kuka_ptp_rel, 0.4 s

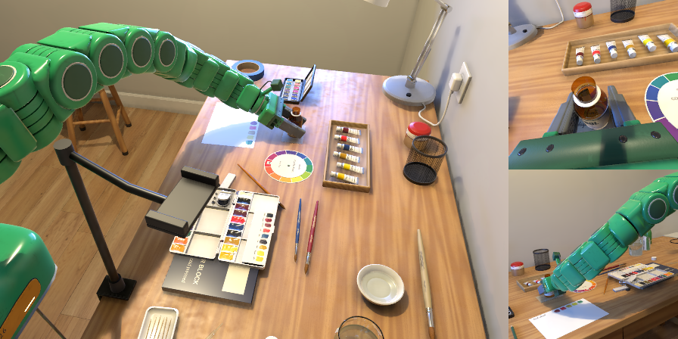R joints -54 26 -11 12 -70 19 -63, 596 728 28, 86 6 -50, 6 -100 -1, 46. Camera 650 -233 725, -14 73 -67, 98 20 1

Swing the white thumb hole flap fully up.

PTP_REL {A1 0.01, A2 -0.05, A3 -0.10, A4 0.08, A5 0.05, A6 0.02, A7 0.22}
GRIP(70.1)
